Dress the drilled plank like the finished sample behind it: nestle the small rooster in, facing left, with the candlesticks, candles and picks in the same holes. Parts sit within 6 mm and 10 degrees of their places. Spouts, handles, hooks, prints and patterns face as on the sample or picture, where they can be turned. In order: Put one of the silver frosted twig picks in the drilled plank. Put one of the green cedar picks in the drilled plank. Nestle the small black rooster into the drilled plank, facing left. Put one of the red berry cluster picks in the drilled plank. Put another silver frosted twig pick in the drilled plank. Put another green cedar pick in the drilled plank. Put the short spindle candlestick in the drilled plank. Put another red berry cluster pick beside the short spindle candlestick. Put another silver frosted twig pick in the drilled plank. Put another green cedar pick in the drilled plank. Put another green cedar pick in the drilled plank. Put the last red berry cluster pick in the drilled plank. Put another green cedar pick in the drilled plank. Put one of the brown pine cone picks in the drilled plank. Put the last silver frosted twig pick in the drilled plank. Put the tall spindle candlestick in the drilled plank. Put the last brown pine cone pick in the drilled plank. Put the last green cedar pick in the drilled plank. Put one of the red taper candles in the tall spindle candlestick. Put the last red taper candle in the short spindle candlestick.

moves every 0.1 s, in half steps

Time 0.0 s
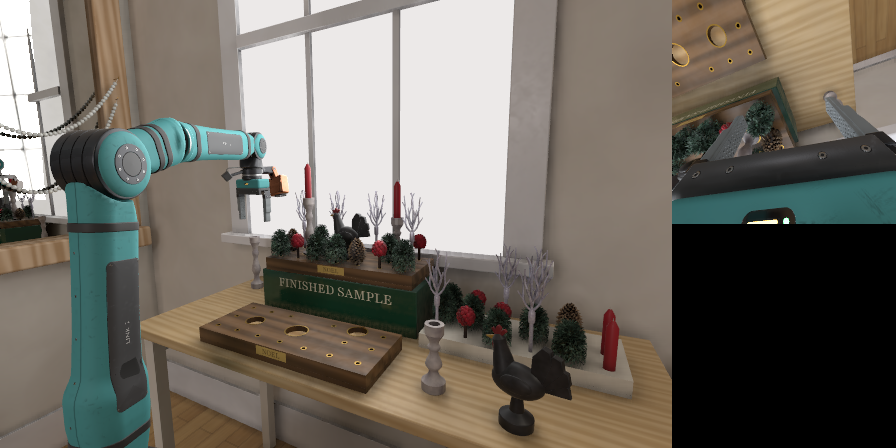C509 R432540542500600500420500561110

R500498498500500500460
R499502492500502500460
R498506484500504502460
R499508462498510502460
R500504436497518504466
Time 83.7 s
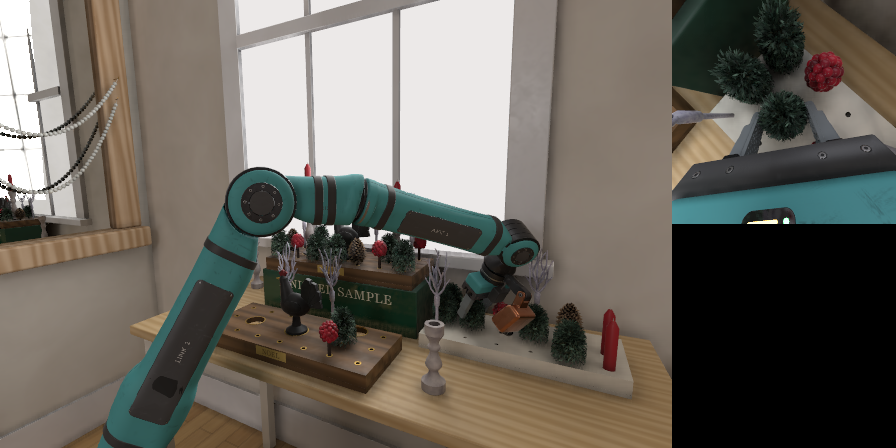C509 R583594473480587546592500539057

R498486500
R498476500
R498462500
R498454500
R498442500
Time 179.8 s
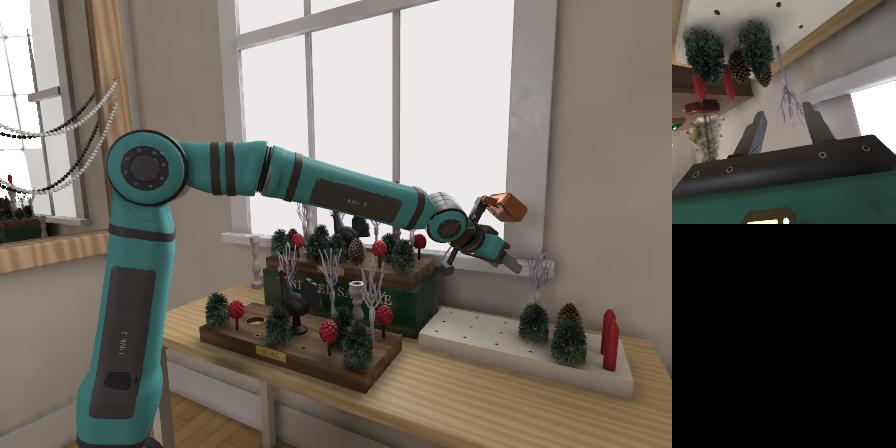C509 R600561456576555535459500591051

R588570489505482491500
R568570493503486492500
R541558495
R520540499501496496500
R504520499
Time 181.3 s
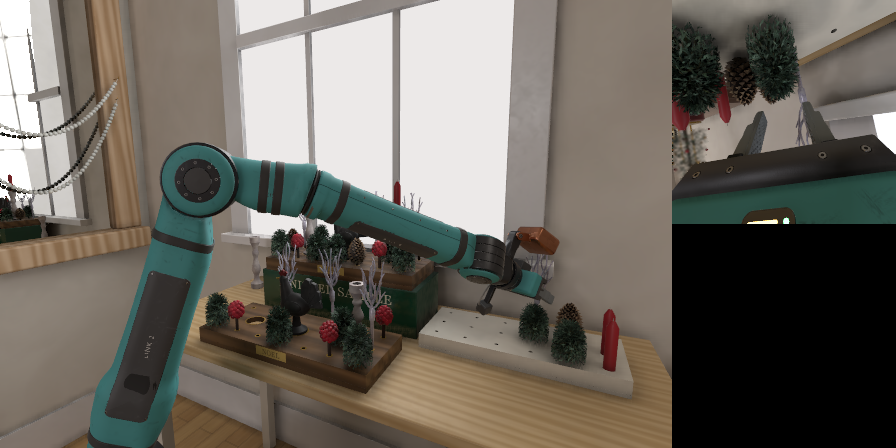C509 R615577454575550543450500587051

hold
hold
R498508500500500500514
R498520500
R498542500
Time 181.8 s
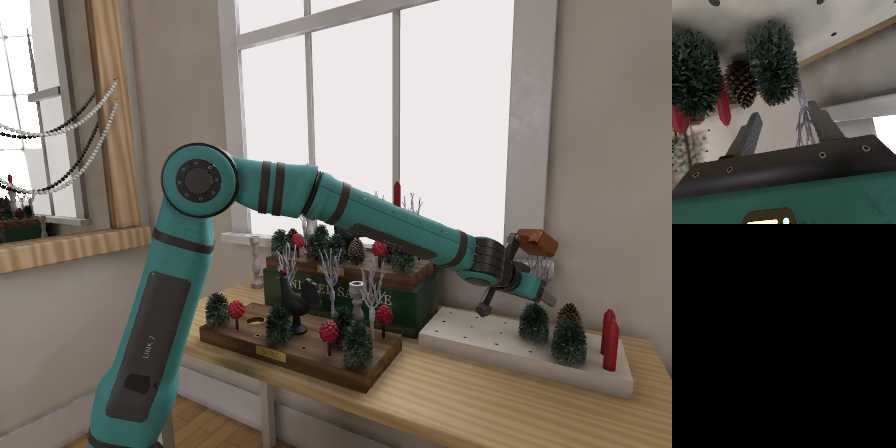C509 R615579454575550543450500587065

R498556500
R498562500
R498556500
R496544499
R496532499
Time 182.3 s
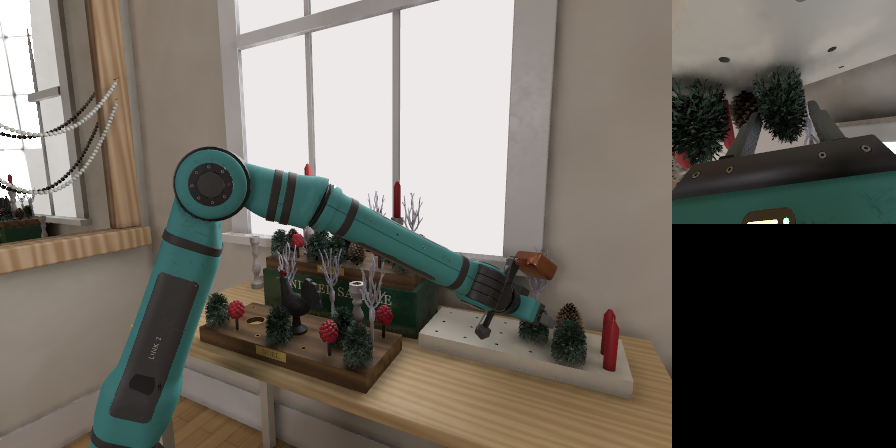C509 R615592454575550543450500587065

R496516499
R498506500
hold
hold
hold
R498496500500500500488
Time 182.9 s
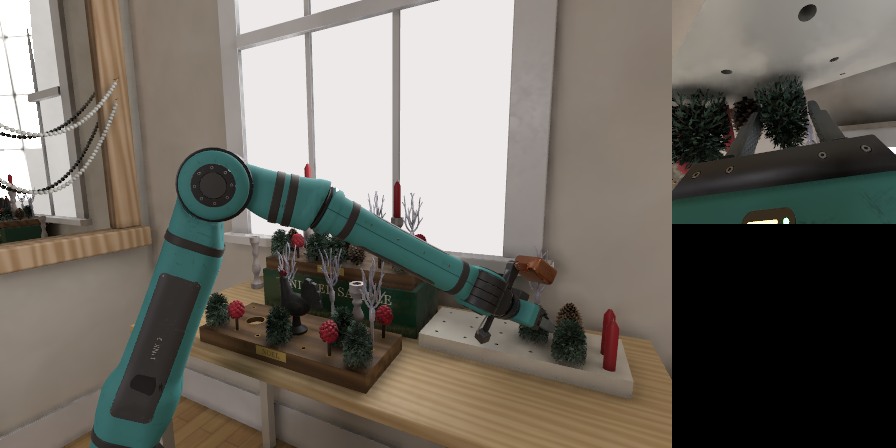C509 R615593454575550543450500587065

hold
hold
hold
R496496499500500498494
hold
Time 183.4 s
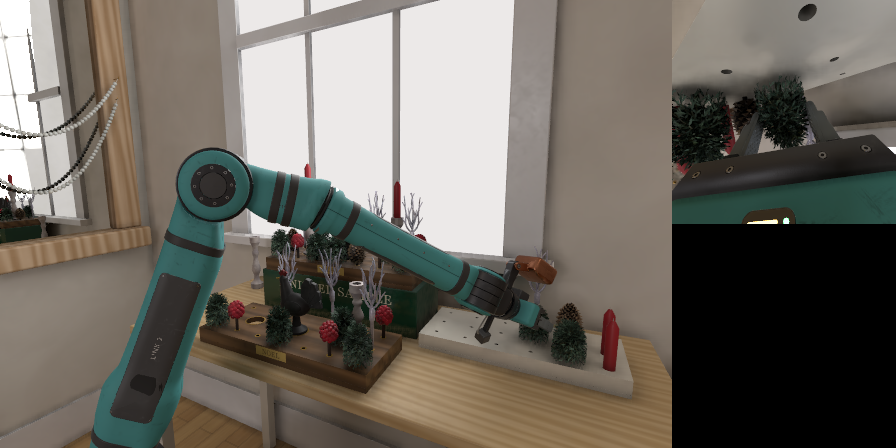C509 R615593454575550543450500587058

hold
hold
R498486500
R498476500
R498462500
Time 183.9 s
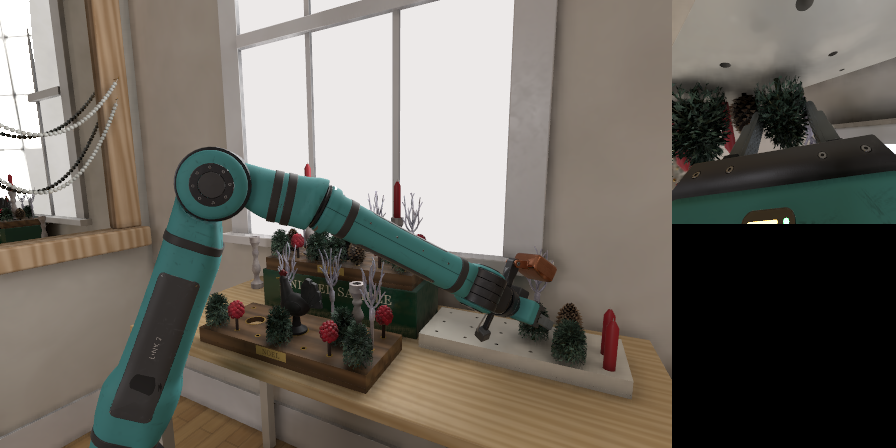C509 R615591454575550543450500587058

R498452500
R496440499
R492428499
R480410499500502500500
R462396501500504500500
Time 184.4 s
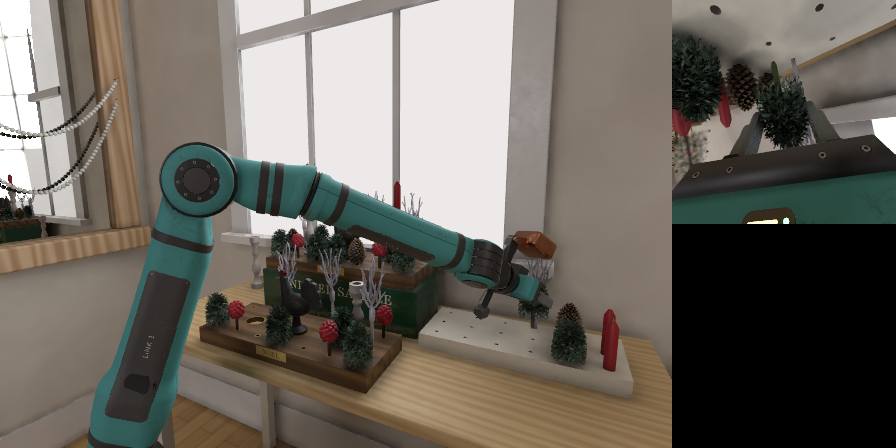C509 R613577454575550543450500587058

R439388502500508500500
R421394502500510500500
R409404502500510500500
R400412505500512500500
R394420506500512500500
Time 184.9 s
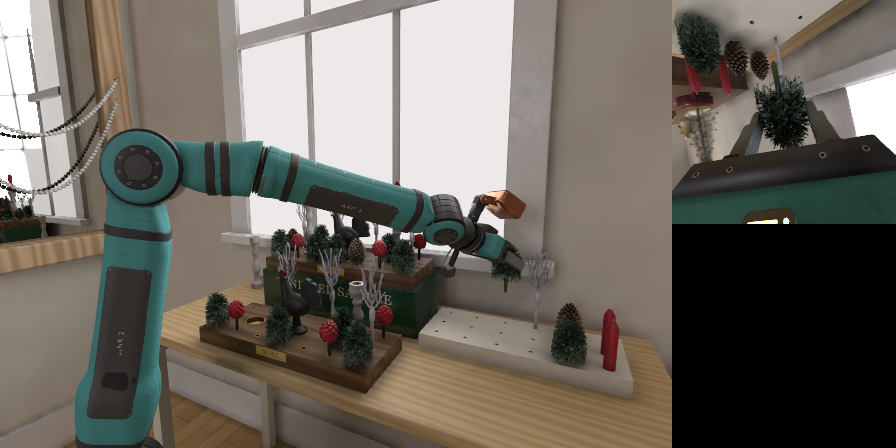C509 R595555455578550537457500590058

R390426508500514500500
R388430512500514500500
R385436513500516500500
R383440515500516500500
R381442515500516500500
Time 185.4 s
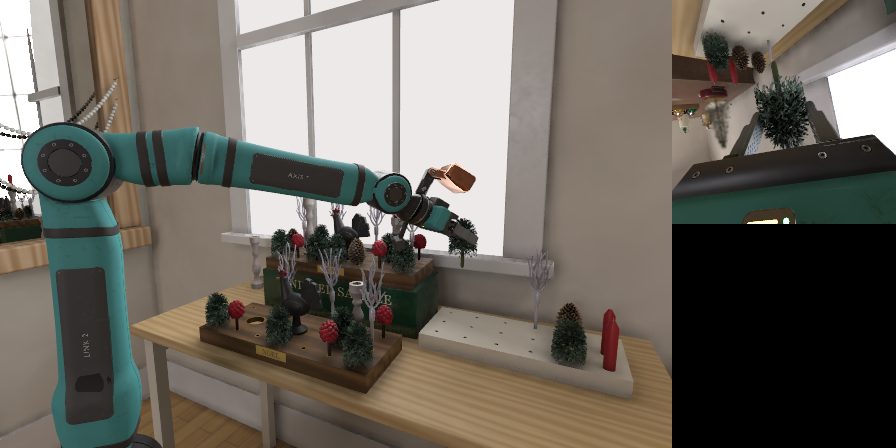C509 R570541458582550528468500595058

R381444517500516500500
R380448521500516500500
R380452525500516500500
R380454527500516500500
R379456529500518500500
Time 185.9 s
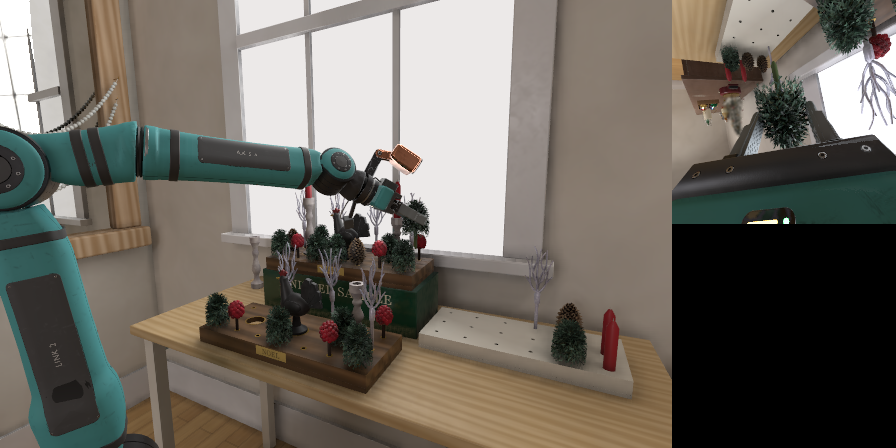C509 R544531463585549518480501598058

R379460529500518502500
R379464533500518502500
R378466535502516502500
R380468539502516500500
R380470541502516500500
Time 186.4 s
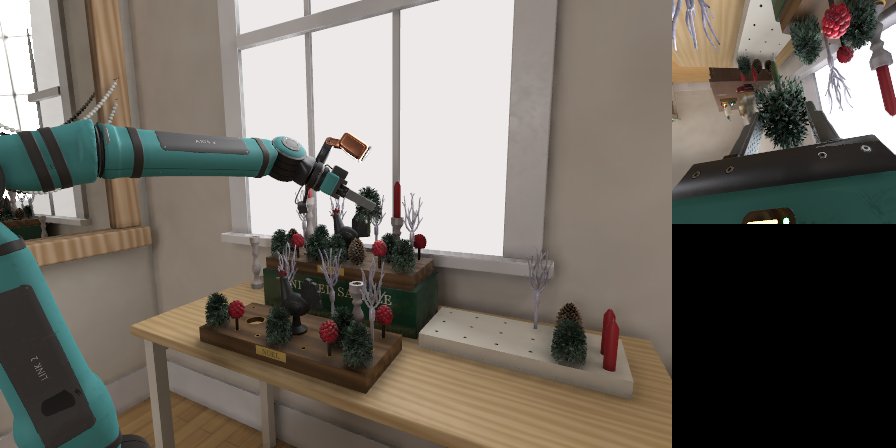C509 R517523470587549506493500600058

R381476543500518500500
R379478547500518502500
R381484549500518502500
R380486553500516502500
R382492555500516502500
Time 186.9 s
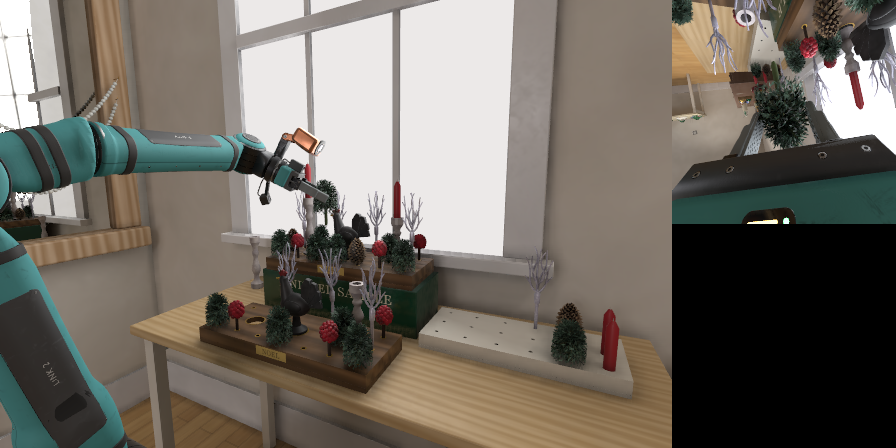C509 R491519481587549495506500600058

R382498557500516502500
R384506557500518502500
R385512560500518502500
R389522562500516502500
R393536563499516504500
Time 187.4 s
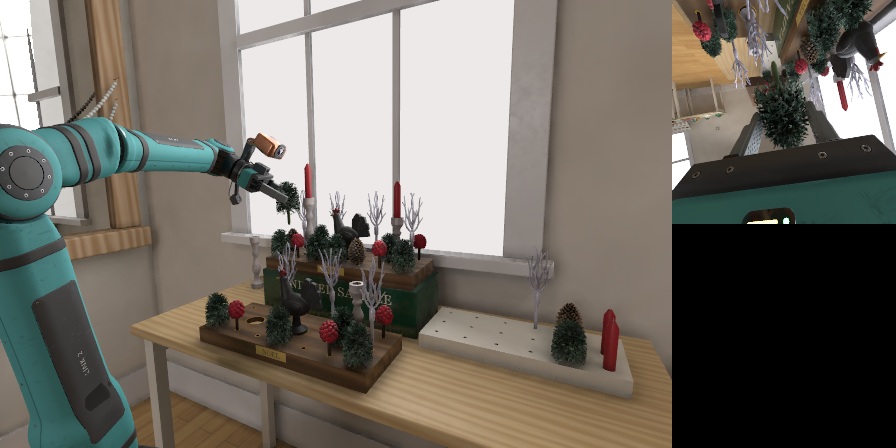C509 R465521493586549484519499598058

R404556558497514504500
R417576550497512504500
R443596535
R465612520500504502500
R485626508
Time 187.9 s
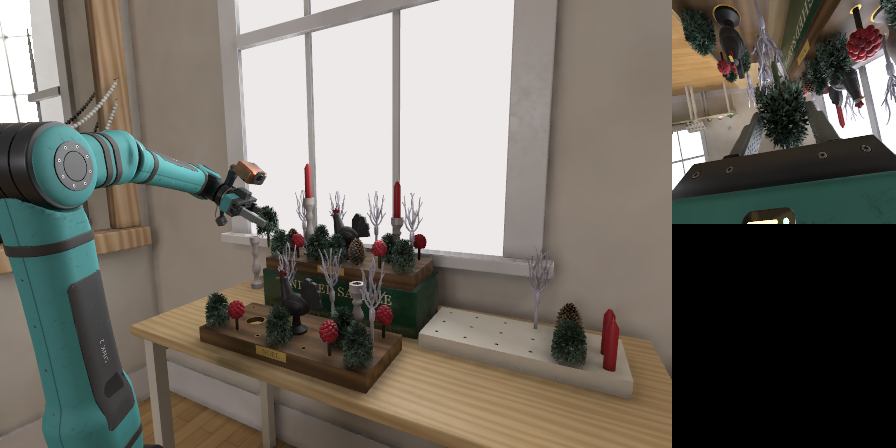C509 R451540502584549478526500597058

R494630501
R498632500
R500630498
R500626498
R500616498
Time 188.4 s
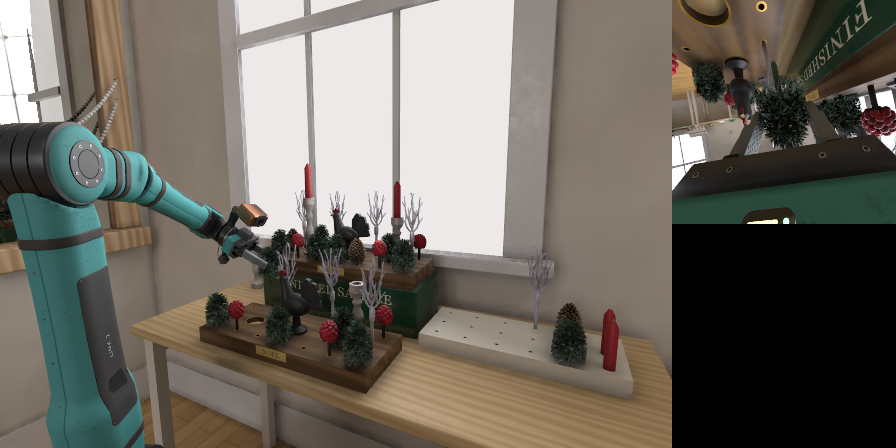C509 R451569502584549478526500597058

R498596498
R498574498
R498550498
R500534498
R500520498
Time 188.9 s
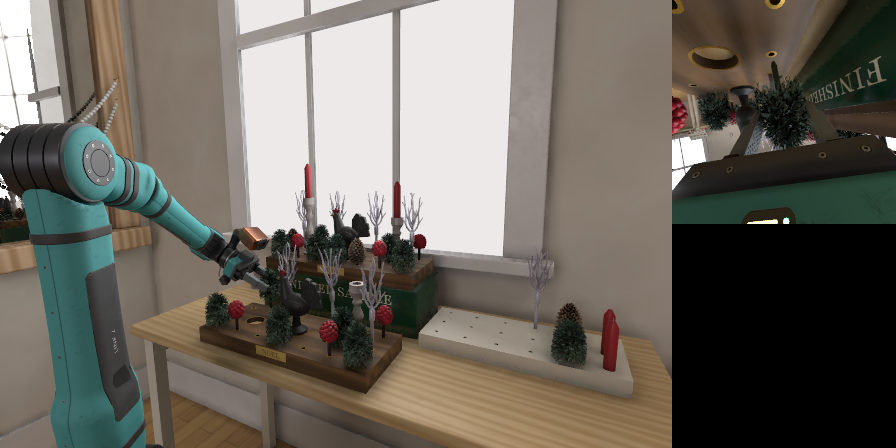C509 R451583502584550478526500597058

hold
hold
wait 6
R503498496
hold
hold
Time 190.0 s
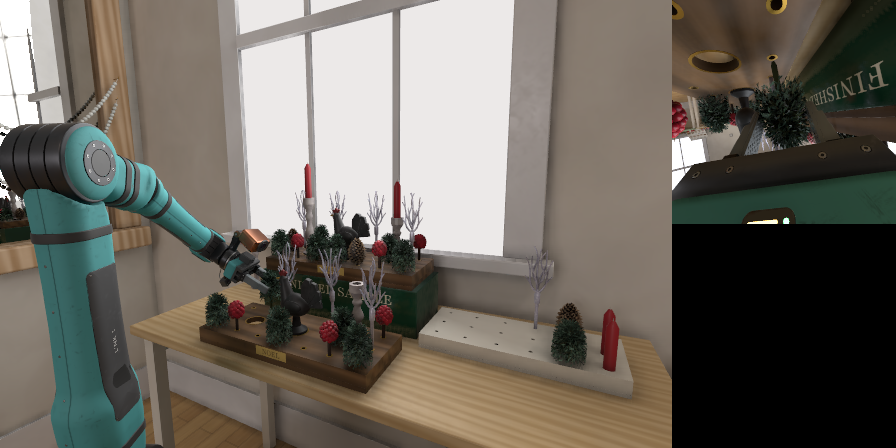C509 R451584502584550478526500597058

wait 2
R498500498
hold
R498504498
R500504498
R500508498
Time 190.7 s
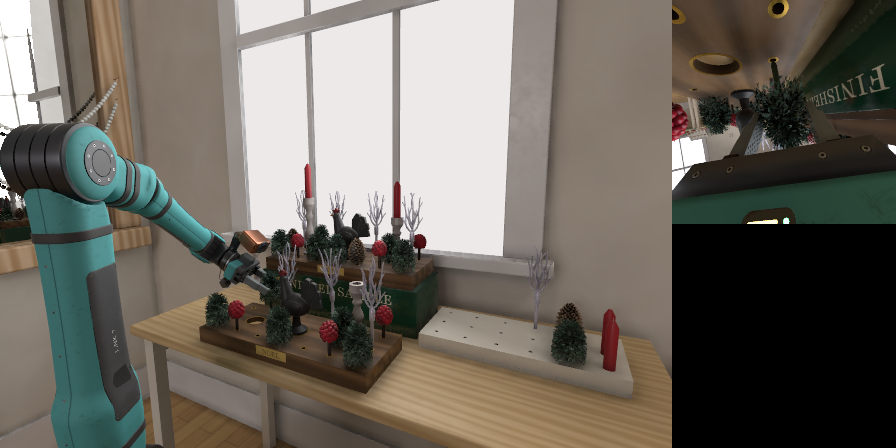C509 R451585502584550478526500597058

R500508498
R500510498
R500512498
R500512498
R498512498
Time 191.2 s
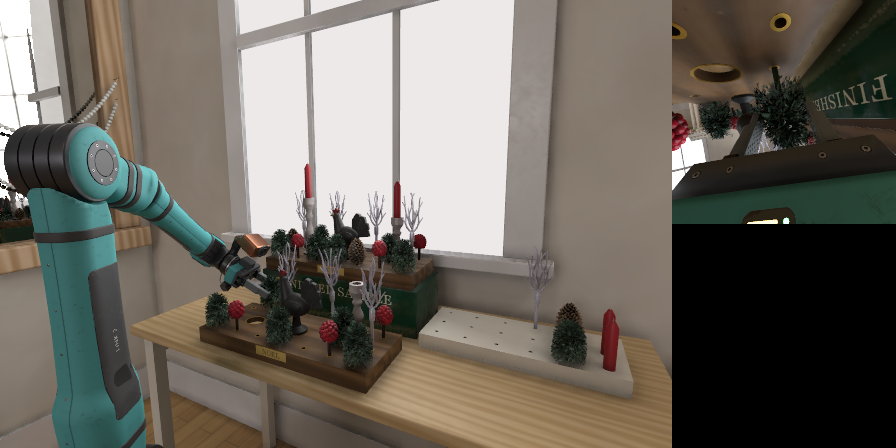C509 R451588502584550478526500597058

R498512498
R498512498
R500512498
R500510498
R500510498
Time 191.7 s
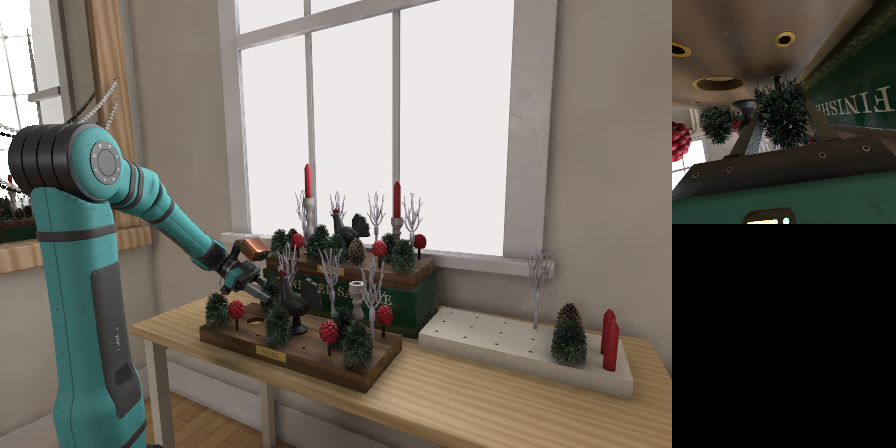C509 R451591502584550478526500597058

R500512498
R500510498
hold
hold
hold
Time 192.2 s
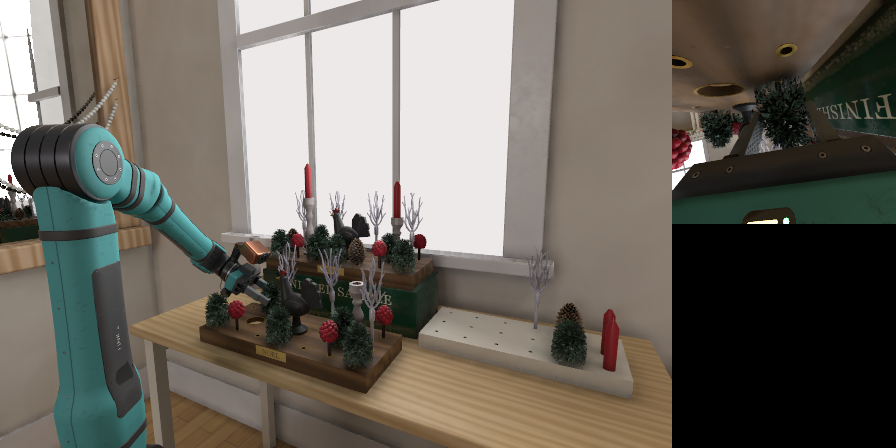C509 R451592502584550478526500597058

R498498498500500500510
R500498498500500500507
hold
hold
hold
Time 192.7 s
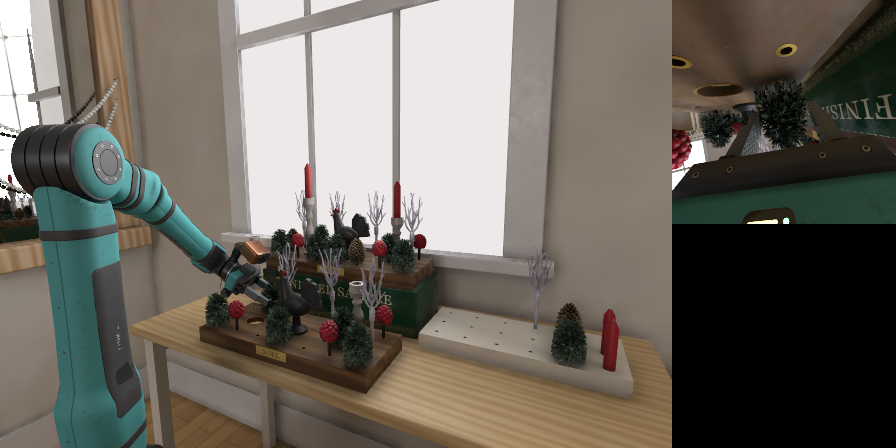C509 R451592502584550478526500597065

hold
R498486498
R498474498
R498450498
R500428498
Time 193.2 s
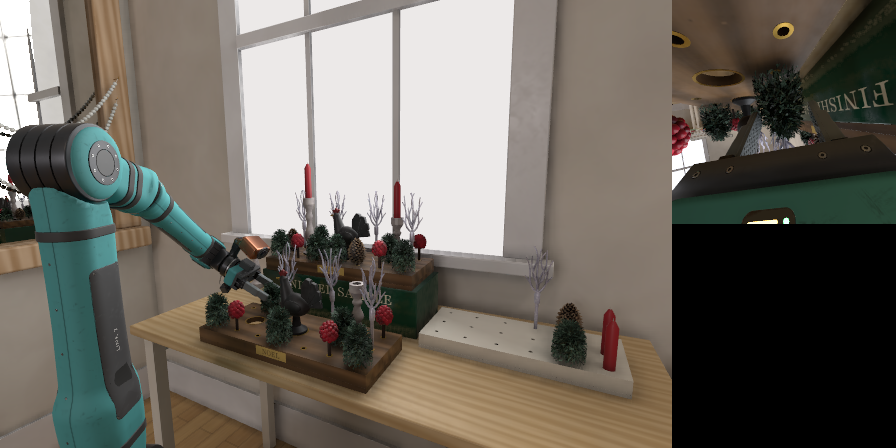C509 R451587502584550478526500597065

R500402498
R501384496
R500372498
R503368496
R513368494500498500500
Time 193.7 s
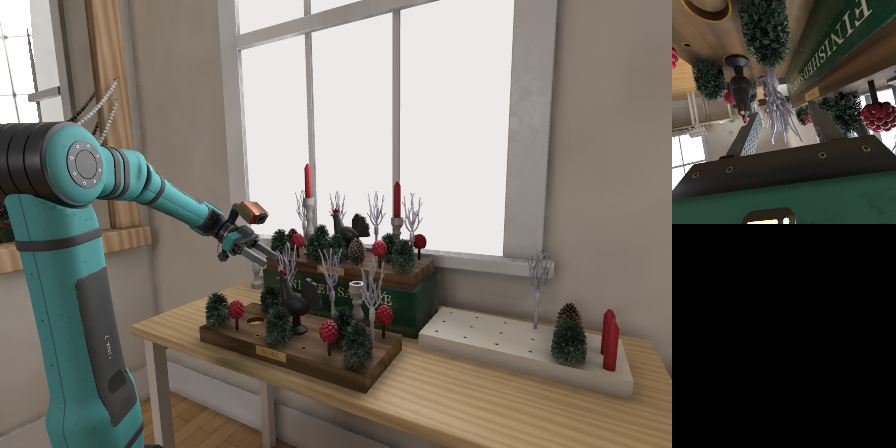C509 R451562502584550478526500597065

R526372489502496502500
R547380482501492504500
R568394477503490508500
R589412469503484510500
R601430465502482512500
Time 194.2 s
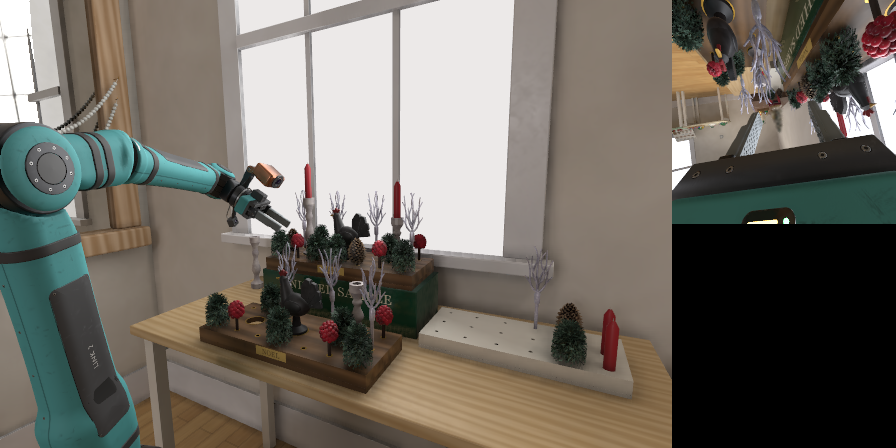C509 R464538498582556485518501598065

R610446462502478512500
R614460460502478514500
R616472461502476514500
R618480459502476514500
R620488459502476514500
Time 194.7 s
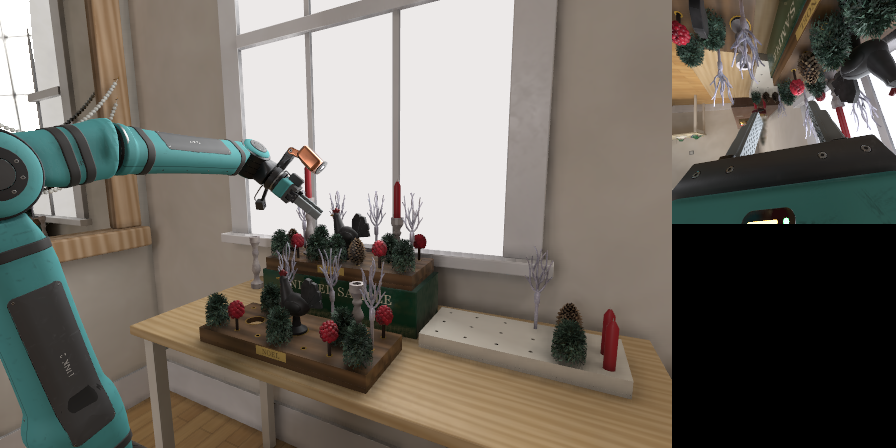C509 R490531490576565499501501600065

R620492459502476516500
R620498459500476516500
R620502459500476516500
R620508459498478516500
R623510458498478516500
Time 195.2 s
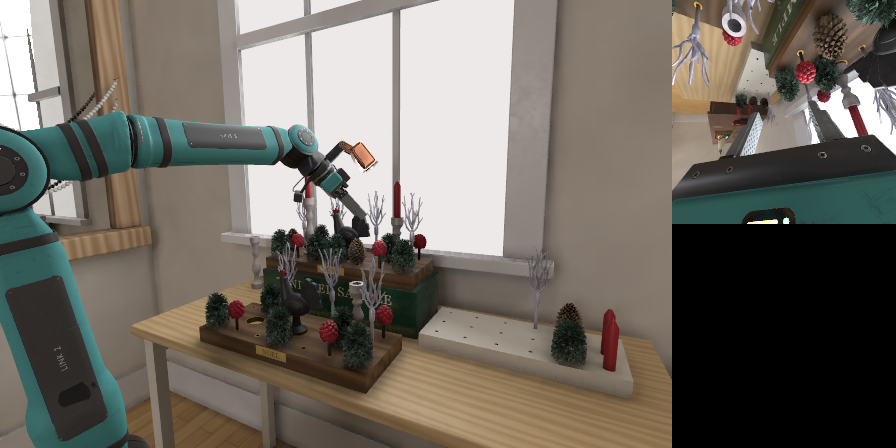C509 R516531481565575511483500599065

R622516460498476516500
R621516457498476516500
R618518459496476516500
R616520459494478515500
R616524459494478515500
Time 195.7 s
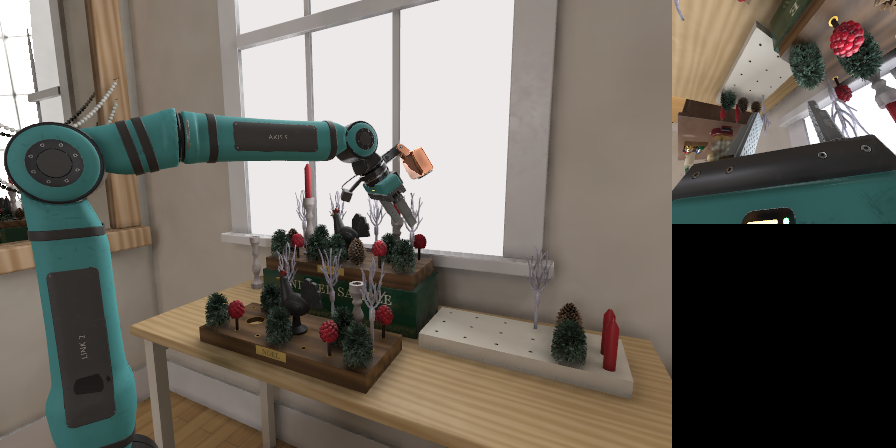C509 R543535473552583519465500594065

R616526459494478515500
R616528459494476513500
R614530458492476513500
R612532460492478513500
R612532460492478515500
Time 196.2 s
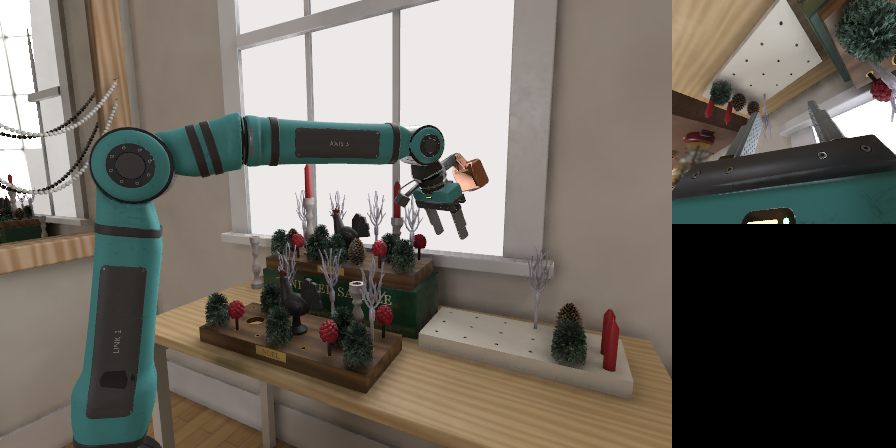C509 R570542464538590523449500586065

R612536462490478513500
R612538460490478513500
R610542462490478513500
R608544462490478513500
R608548462491478511500
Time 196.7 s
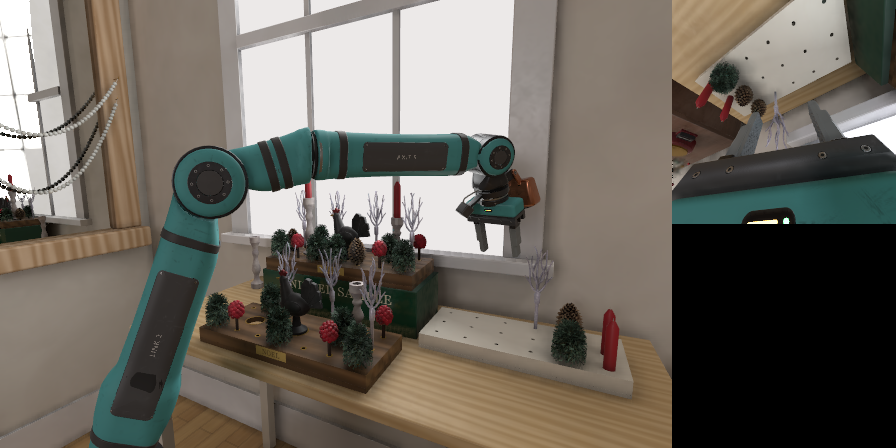C509 R595552456524595521435499576065

R606550461489480511500
R604556463489480511500
R601560465489480511500
R597568466491482509500
R591572468491484507500
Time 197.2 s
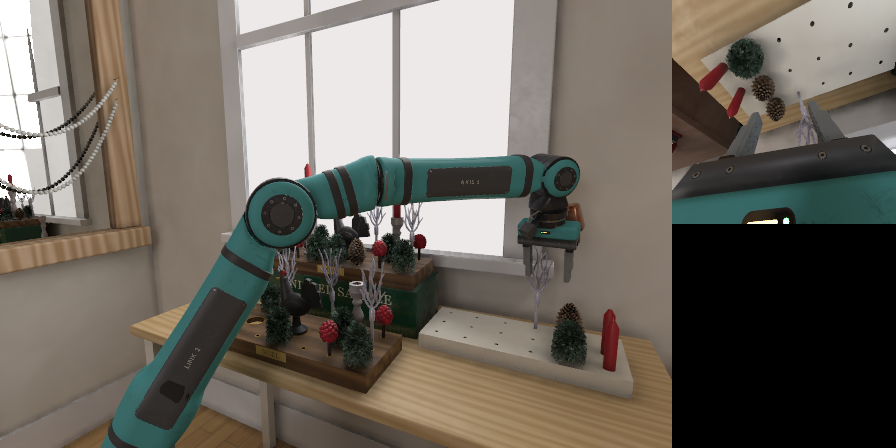C509 R618566448514598517424499565065

R574576473493488505500
R555572479494490503500
R530556488
R513538494
R502518498
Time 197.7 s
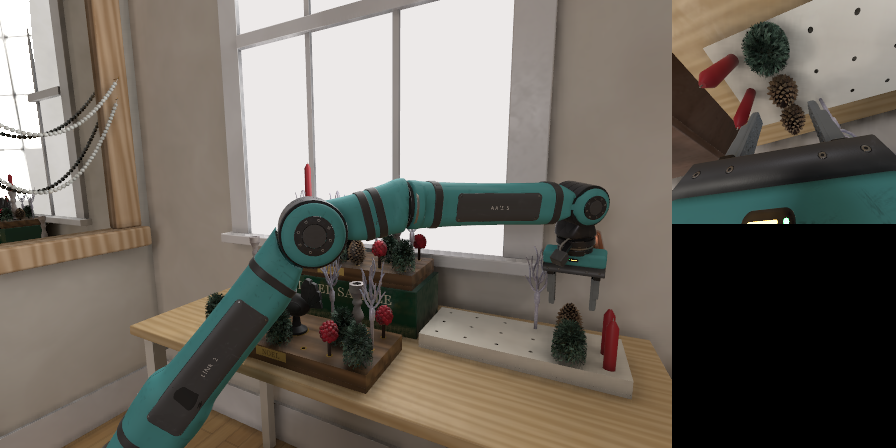C509 R628579444511598514421500561065

hold
hold
R498496500
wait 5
R496496501
hold
hold
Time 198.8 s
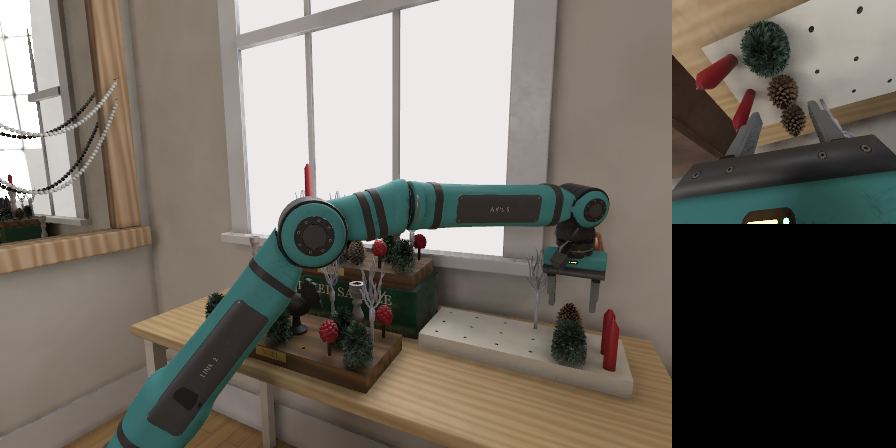C509 R628580444511598514421500561065

R496496499
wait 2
R496506499500500500496
R496518499
R496536499
R498550500
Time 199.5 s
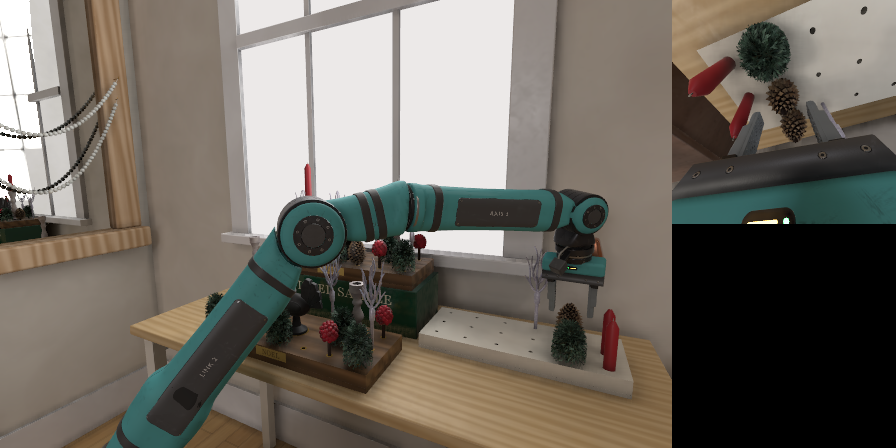C509 R628584444511598514421500561061

R498556500
R498552500
R496540499
R496528499
R496516499
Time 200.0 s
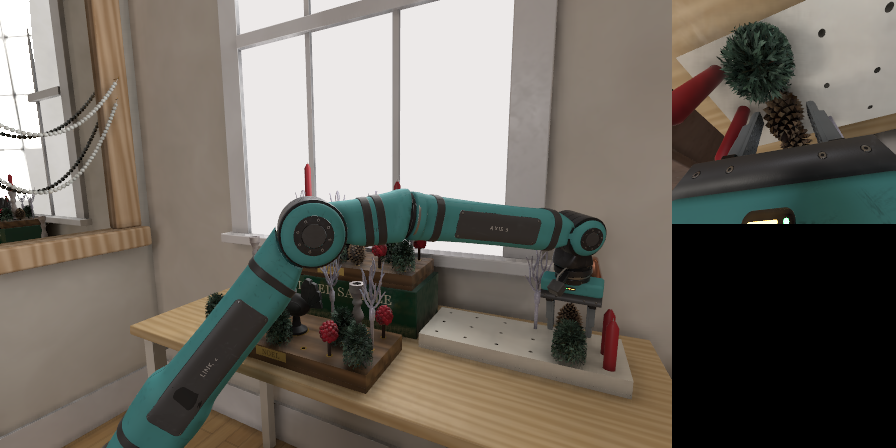C509 R628595444510599514421500561061

hold
hold
hold
R498496500500500500485
hold
hold
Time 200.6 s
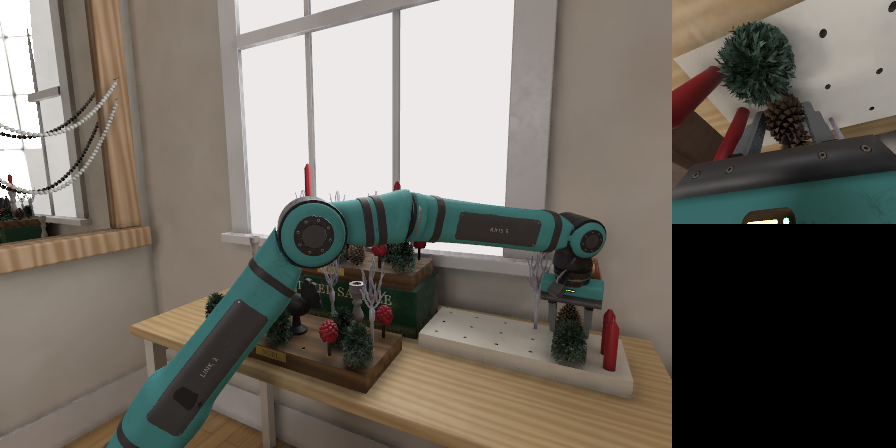C509 R628596444510599514421500561051

hold
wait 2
R498484500
R498472500
R498458500
R496450499
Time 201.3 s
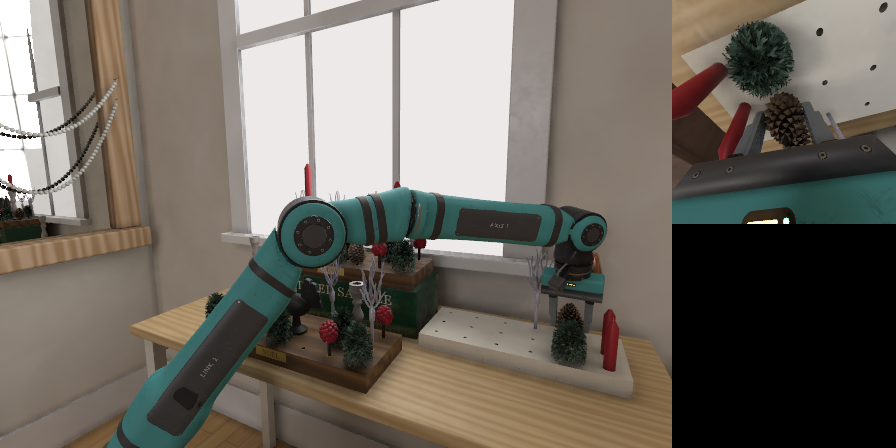C509 R628591444510599514421500561051

R496438499
R492424501
R480402501
R464386501500498500500
R443378501
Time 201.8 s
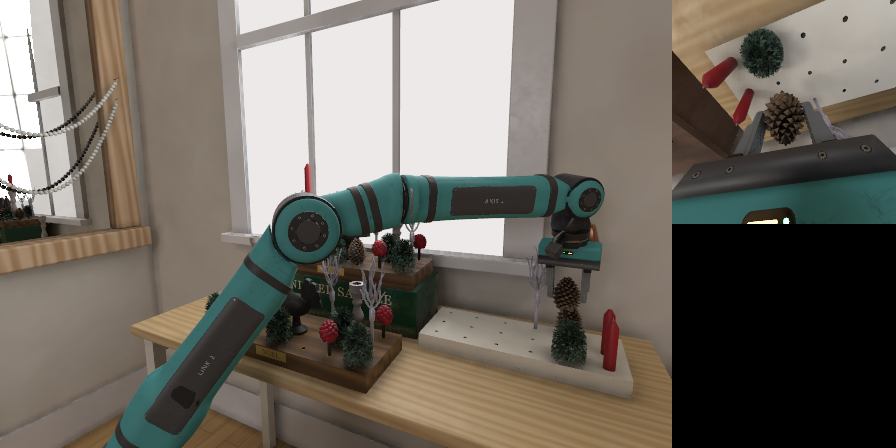C509 R624572445510599514420500560051

R425382502
R409394504500498500500
R399404505500496500500
R390414506
R384422507500496500500
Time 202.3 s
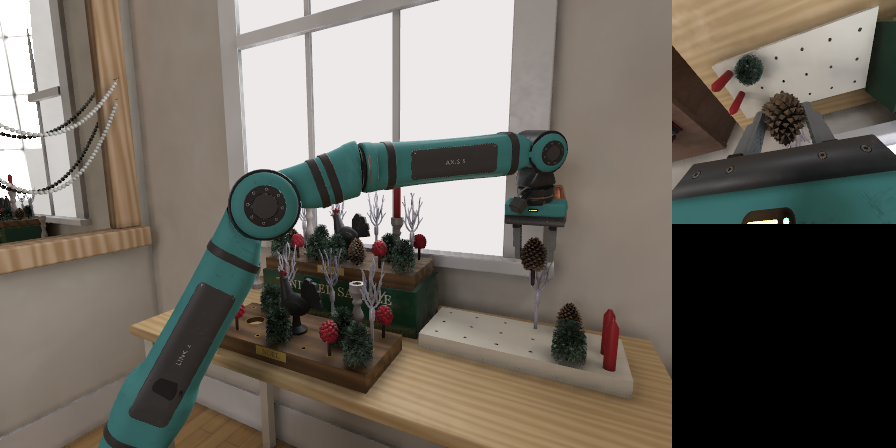C509 R604551446510598514419500559051

R378430510500496500500
R375436512500494500500
R373442514
R371446515500496500500
R369452517500496500500
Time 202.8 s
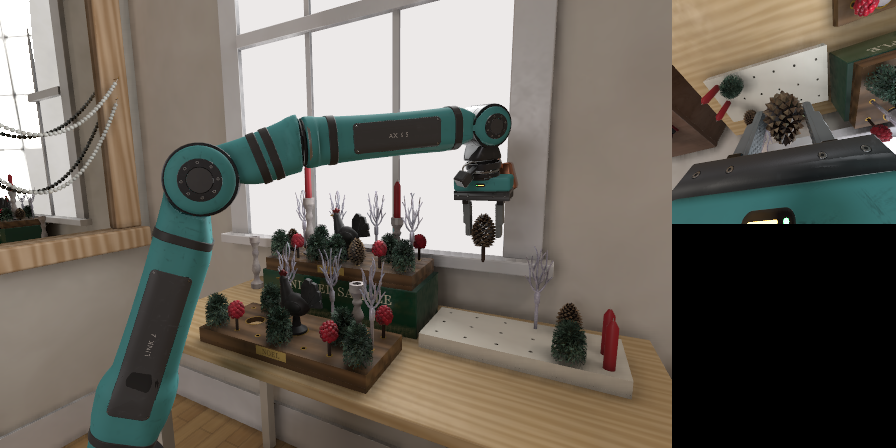C509 R576538448510598514417501556051

R368456519500494500500
R368460521500494502500
R368464521500494502500
R366468525
R366472525502496500500
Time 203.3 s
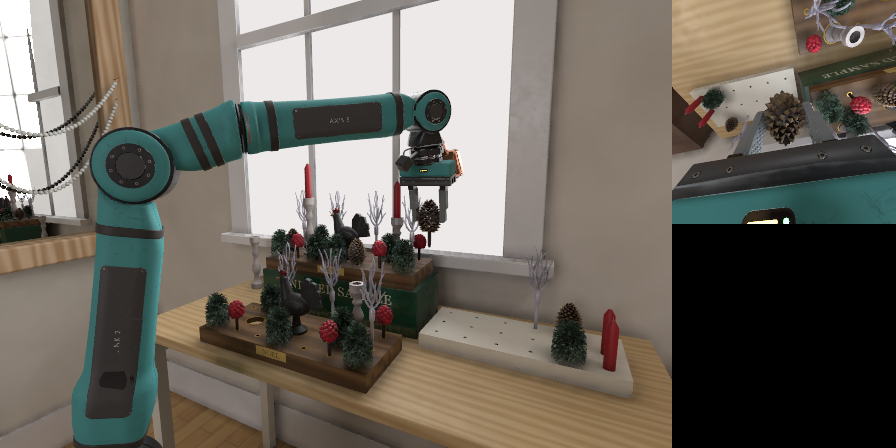C509 R547530453509599514415500553051

R365474529502494500500
R365478531
R365482533500494502500
R366488535
R366492535500494500500
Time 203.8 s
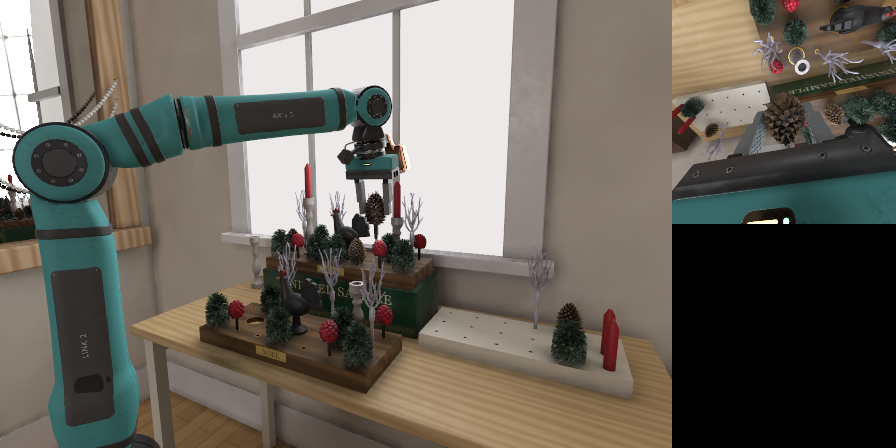C509 R518527460509599515413500549051

R366496537
R366498539502494500500
R368502541
R369508543502494502500
R371512546500494502500
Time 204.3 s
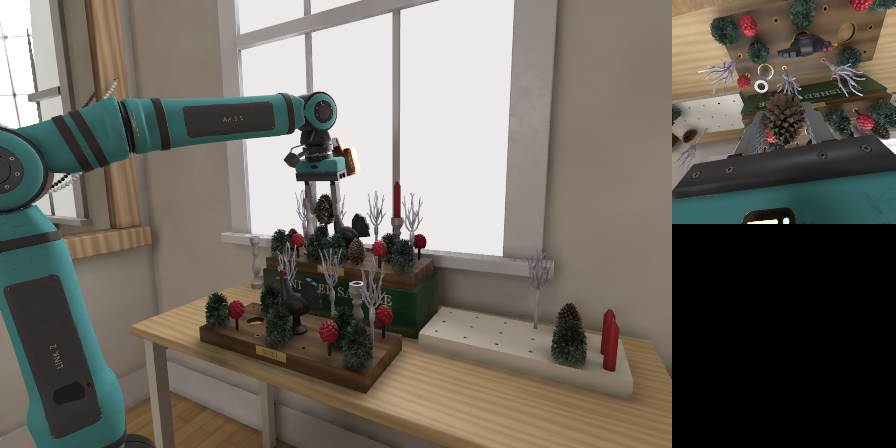C509 R489528469508598515411500546051

R373518546500494500500
R375524546500496500500
R375530548502496500500
R376536550502494502500
R380544551
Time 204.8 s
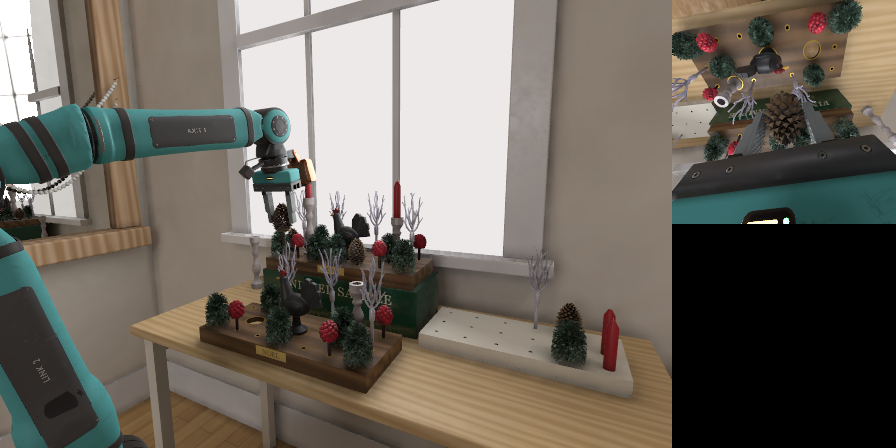C509 R461535480508599515409501542051

R384552551502494502500
R389562550
R395570549502496502500
R403582546502496502500
R412592543
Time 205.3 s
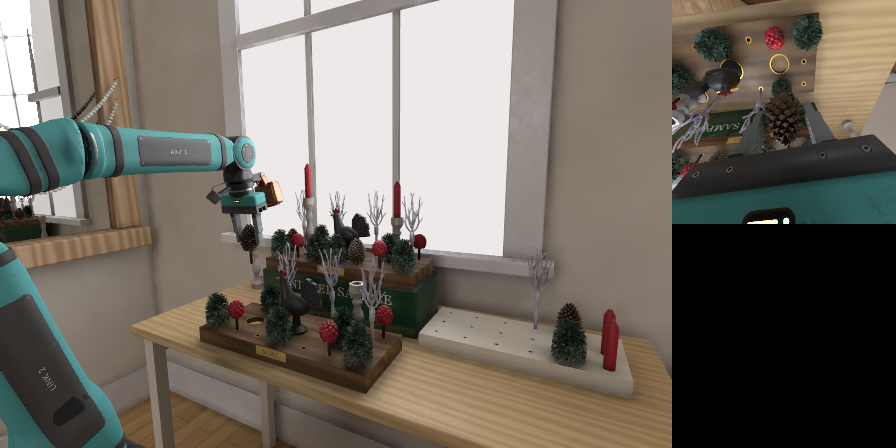C509 R438550490507598516408501539051

R424604539
R435614534500498500500
R452618524
R467616518
R481598508
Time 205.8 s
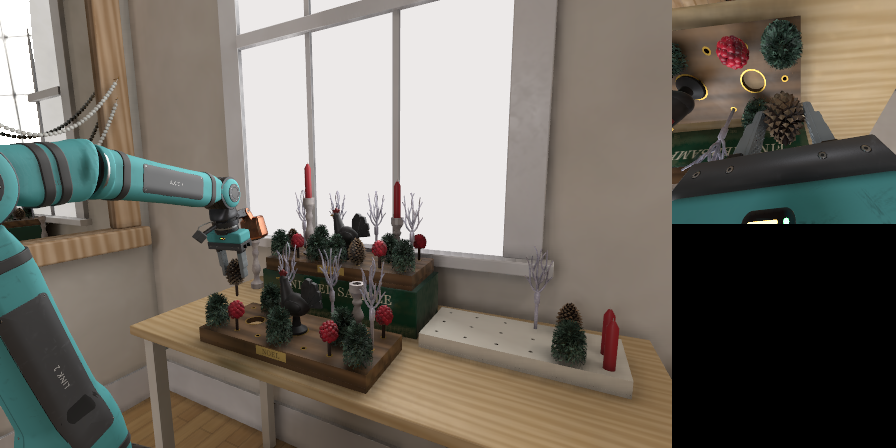C509 R426575496507599515408501539051

R489578505
R496554499
R498538500
R498520498
hold
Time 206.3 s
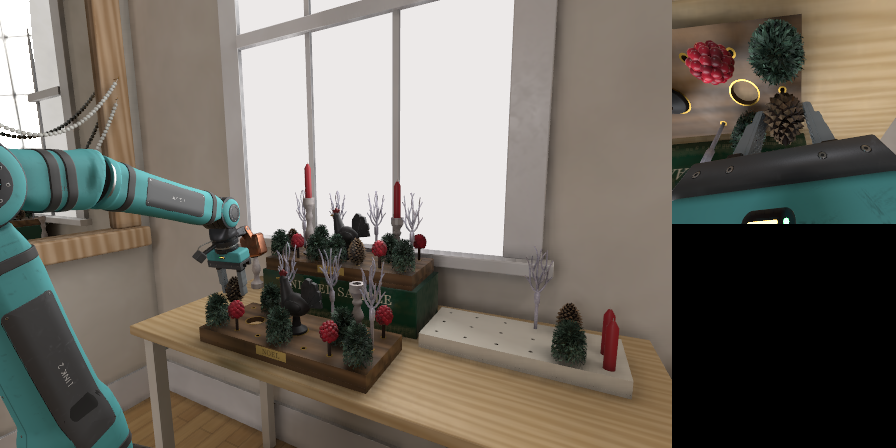C509 R426586497507599516408500538051

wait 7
R502500498
hold
hold
hold
hold
R498500498
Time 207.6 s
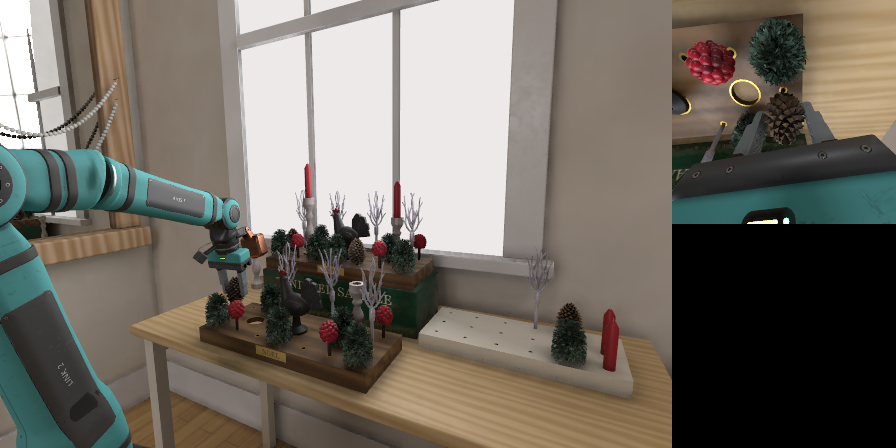C509 R426586497507599516408500538051

R498502498
R498504498
R500506500
R500508500
R500510498
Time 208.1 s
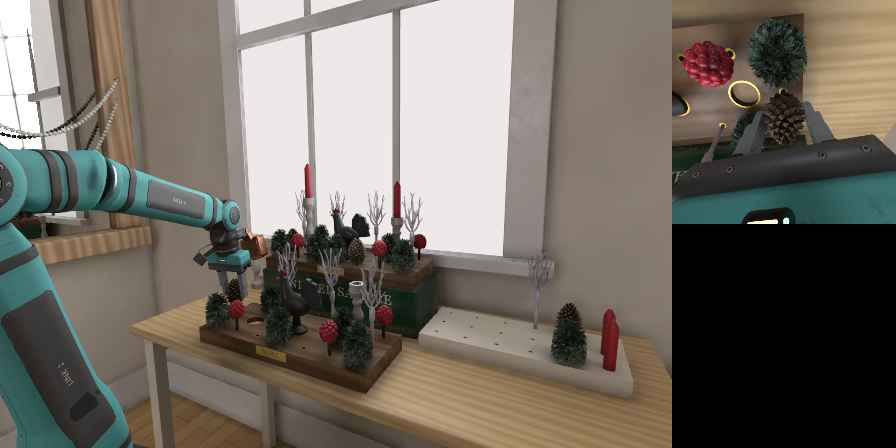C509 R426588497507599516408500538051

R498510498
R498512498
R500512500
R500512498
R498512498
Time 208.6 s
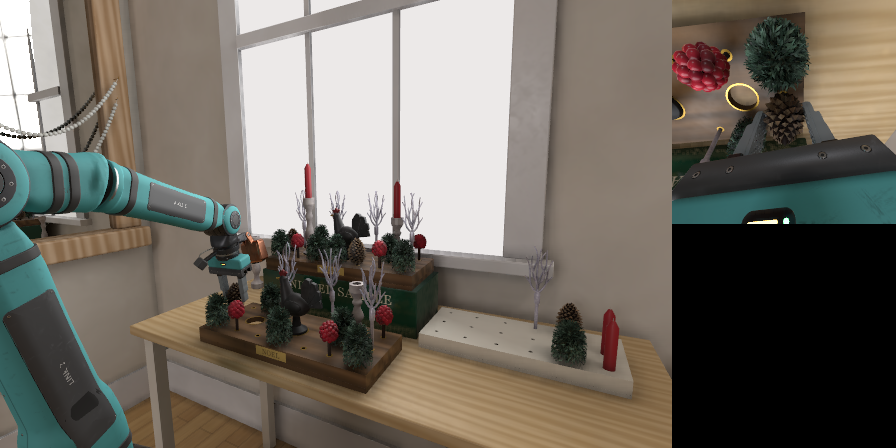C509 R426590497507599516408500538051

R498512498
R498512498
R500512500
R500512498
R500510498
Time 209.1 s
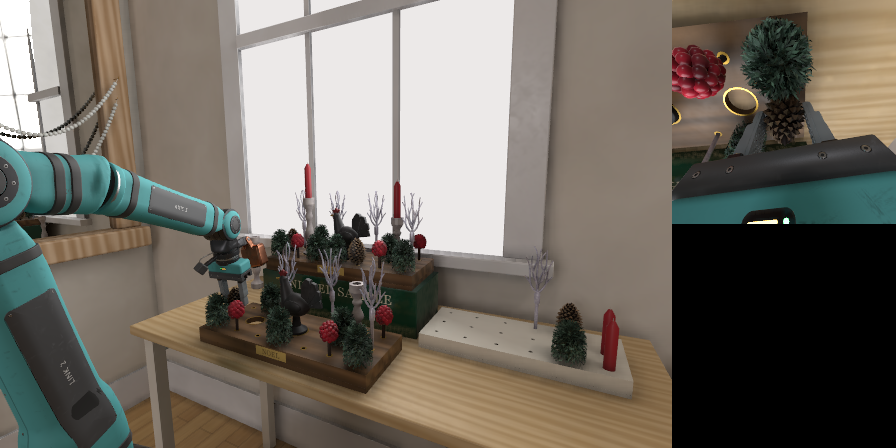C509 R426594497507599516408500538051

R498506498
hold
hold
R500500498500498500510
hold
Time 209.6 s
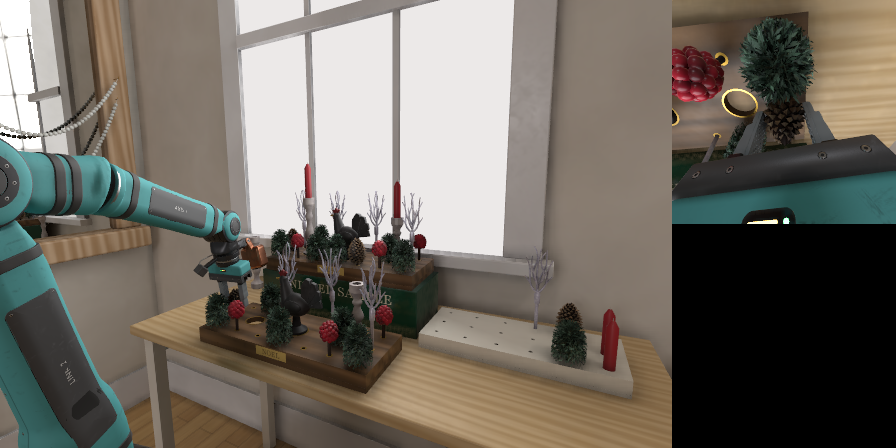C509 R426595497507599516408501538051

hold
hold
hold
hold
R498486500
